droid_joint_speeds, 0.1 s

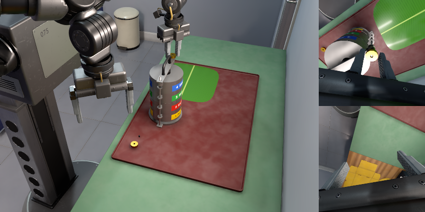R joints 147 30 -125 117 -66 41 -139, 441 -240 361, 0 0 -100, 76 65 0, 110. L joints 130 38 -120 130 -68 21 141, 420 262 245, 0 0 -100, 60 80 0, 31. Torso joints 739. Base. Camera 789 -718 867, -30 70 -64, 92 40 1

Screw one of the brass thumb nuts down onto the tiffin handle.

[0.00, 0.00, 0.00, 0.00, 0.00, 0.00, 0.00, 0.00, -0.04, 0.02, 0.09, 0.01, -0.07, 0.01, 1.18, 0.72, 0.000, 0.000, 0.000, 0.00]
